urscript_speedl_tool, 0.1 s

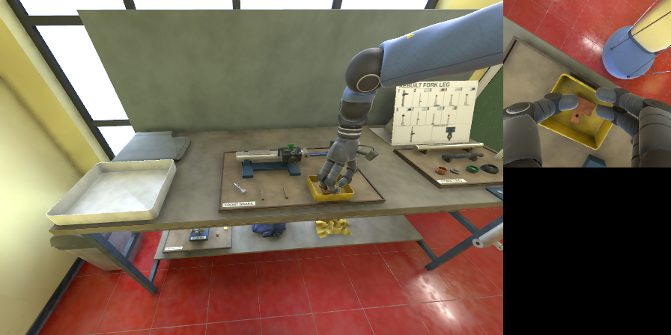R 284 427 410, 2 97 -23, -85 -11 -51, 26, tips 0 -25 159, 15 22 159, -15 25 160. Base. Camera 484, 0 64 77, 100 0 0

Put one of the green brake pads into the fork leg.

speedl(in_tool([0.000, 0.000, 0.000, 0.00, 0.00, 0.00]), a=5)
rq_move(210)
set_thumb([0.000, 0.000, 0.000])
set_index([0.000, 0.000, 0.000])
set_middle([0.000, 0.000, 0.000])
set_base([0.000, 0.000, 0.00])
